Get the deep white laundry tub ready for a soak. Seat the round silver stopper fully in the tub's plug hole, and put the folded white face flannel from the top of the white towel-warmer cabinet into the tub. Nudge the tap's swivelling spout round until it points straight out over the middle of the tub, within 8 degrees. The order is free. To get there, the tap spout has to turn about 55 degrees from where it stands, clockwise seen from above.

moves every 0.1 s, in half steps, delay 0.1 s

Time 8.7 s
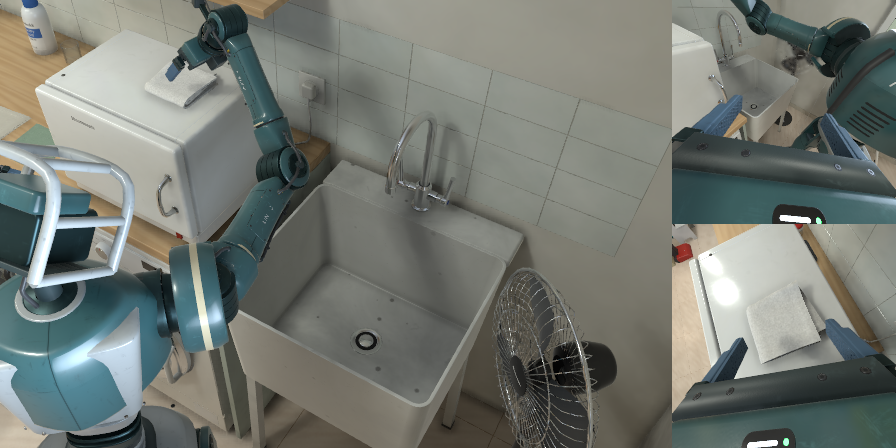C547 R425709569449574543564500576110e477722498 L368726472594532494492505400110e289768439

R474500511500488500500
hold
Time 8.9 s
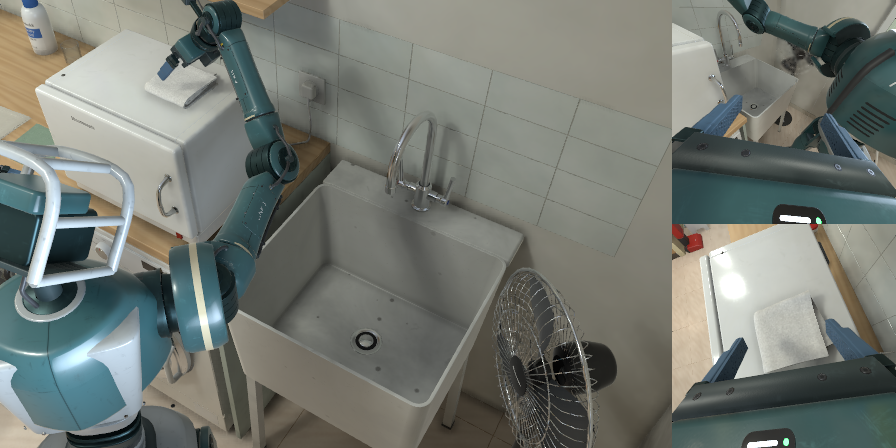C547 R422709571446574540560500580110e474720499 L368726472594532494492505400110e289768439

hold
hold
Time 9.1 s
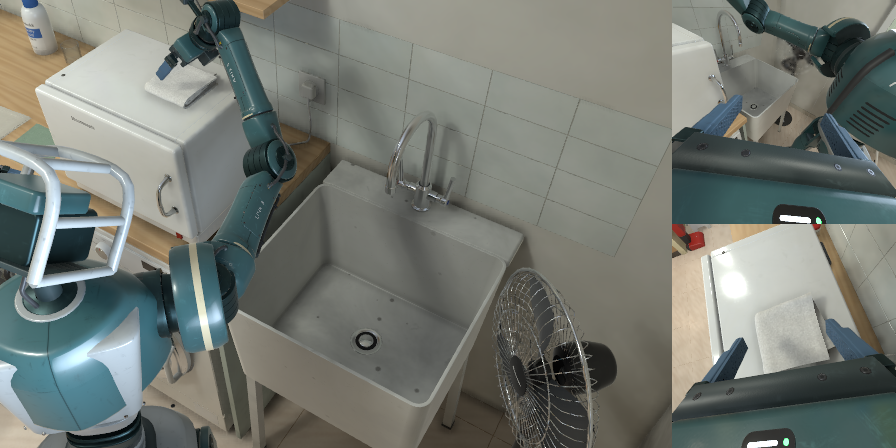C547 R422709571446574540560500580110e474720499 L368726472594532494492505400110e289768439

hold
hold
R494520507500494500500
